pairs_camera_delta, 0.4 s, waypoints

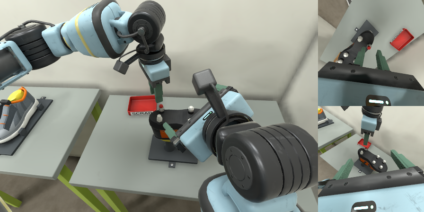R 64 5 392, -24 -25 94, 73 -68 1, 110. L -8 -35 552, 8 69 72, -37 -65 66, 32. Base. Camera 638, -9 -69 -72

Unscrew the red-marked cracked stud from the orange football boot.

L: position x=+0 y=+0 z=+0 grip=-3
